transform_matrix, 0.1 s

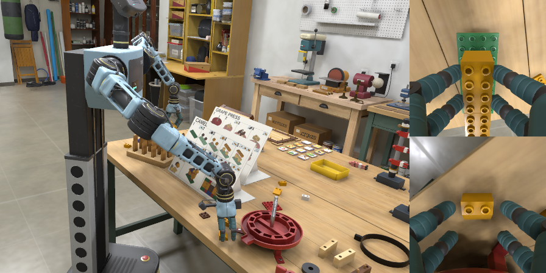R 556 -349 804, 14 2 -99, -18 98 0, 44, tips 19 -30 131, 19 31 131, -19 30 131, -19 -31 131. L 175 533 890, 0 0 -100, -87 -49 0, 25, tips 19 20 130, 19 -21 130, -19 -21 130, -19 20 130. Base. Camera 544 -1370 1501, -9 94 -33, 99 12 7
right matrix: -0.975 -0.176 0.137 0.556 -0.174 0.984 0.022 -0.349 -0.139 -0.002 -0.990 0.804; gripper: 0.044; thumb: 0.019 -0.030 0.131; index: 0.019 0.031 0.131; middle: -0.019 0.030 0.131; ring: -0.019 -0.031 0.131
left matrix: 0.485 -0.874 -0.001 0.175 -0.874 -0.485 0.000 0.533 -0.001 0.001 -1.000 0.890; gripper: 0.025; thumb: 0.019 0.020 0.130; index: 0.019 -0.021 0.130; middle: -0.019 -0.021 0.130; ring: -0.019 0.020 0.130
base: 0.000 0.000 0.000

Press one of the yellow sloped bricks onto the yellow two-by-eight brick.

right matrix: -0.975 -0.176 0.137 0.556 -0.174 0.984 0.022 -0.349 -0.138 -0.002 -0.990 0.804; gripper: 0.045; thumb: 0.019 -0.030 0.130; middle: -0.019 0.031 0.131; ring: -0.019 -0.030 0.131
left matrix: 0.481 -0.877 -0.001 0.185 -0.877 -0.481 0.005 0.539 -0.005 -0.002 -1.000 0.876; gripper: 0.010; thumb: 0.019 -0.005 0.119; index: 0.019 0.017 0.109; middle: -0.019 0.017 0.109; ring: -0.019 -0.017 0.109
